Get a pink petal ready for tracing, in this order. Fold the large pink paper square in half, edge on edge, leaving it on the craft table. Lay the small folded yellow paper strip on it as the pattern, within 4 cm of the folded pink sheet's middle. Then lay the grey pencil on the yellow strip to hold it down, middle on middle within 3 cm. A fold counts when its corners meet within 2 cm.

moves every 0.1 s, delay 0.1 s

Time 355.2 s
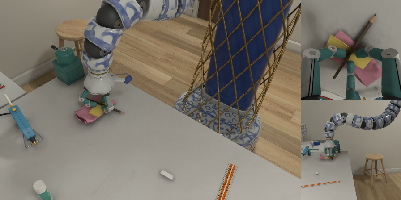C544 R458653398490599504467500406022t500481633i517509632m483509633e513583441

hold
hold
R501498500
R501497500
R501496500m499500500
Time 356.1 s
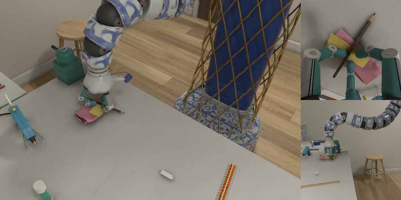C544 R458651398490599504467500406022t500481633i517509632m483509633e513582441

R502490500
R501487500
R501483500
R501478500
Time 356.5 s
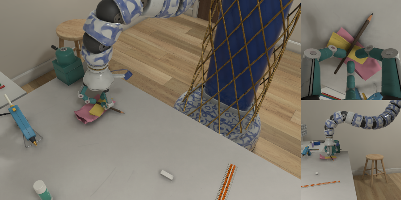C544 R458648398490599504467500406022t500481633i517509632m483509633e514581440

R501472500
R500465500e502478493
R501457500
R502460500
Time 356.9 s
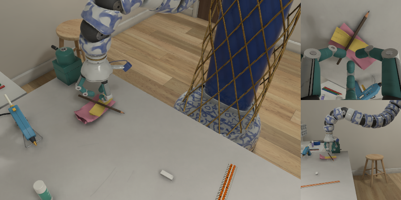C544 R458639398490599503467500406022t500481633i517509632m483509633e515576439

R502472500
hold
hold
hold
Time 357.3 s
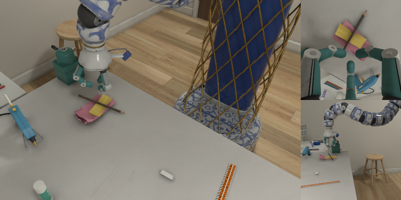C544 R458631398490599503467500406022t500481633i517509632m483509633e515571437

hold
R505496495500500499500t500494499i505503500m495503500
R510494489t500486502i515509506m485509506
R515490483499500498500t500481510i524514514m476514514
R519489479499500497500t500469513i530518513m470518513
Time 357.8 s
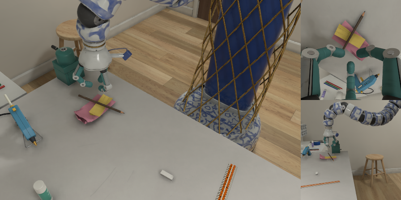C544 R459630397491599504467500406033t500475633i521512633m479512634e515570436

R521488478499500497500t500465510i534520508m466520508
R522488477499500497500t500460505i533519502m468519502
R521488478499500497500t500474502e495483496
R520488478498500497500t500482500
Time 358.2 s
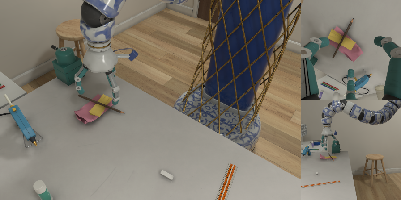C544 R466626389494600503467501406130t500429648i564537647m436537648e515565433

R517488480498500497500t500493499
R516489482499500497500
R514490484499500497500e491489498
R513491486e492488500
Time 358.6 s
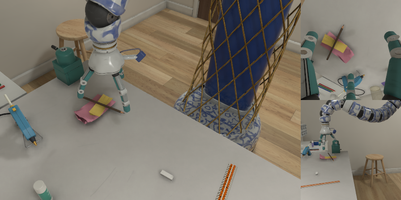C544 R471622382497600502467501406142t500418647i571541646m429541647e513560432

R513493487499500498500
R511494490499500498500
R508496493
hold
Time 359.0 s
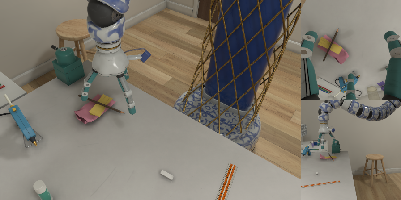C544 R475621378499600501467501406142t500418647i571541646m429541647e512558432

R502498499
hold
hold
hold
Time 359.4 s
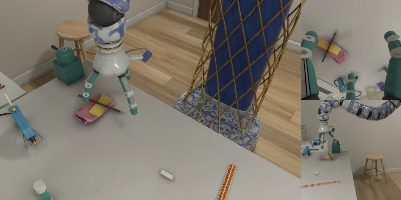C544 R476620377500600500467500406142t500418647i571541646m429541647e511557432

hold
hold
hold
hold
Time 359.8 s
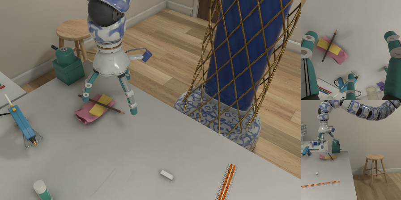C544 R476620377500600500467500406142t500418647i571541646m429541647e511557432

hold
hold
hold
hold
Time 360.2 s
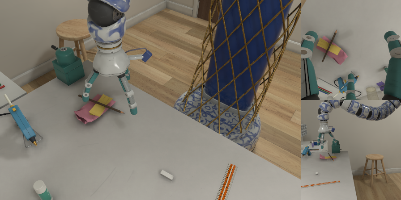C544 R476620377500600500467500406142t500418647i571541646m429541647e511557432

done
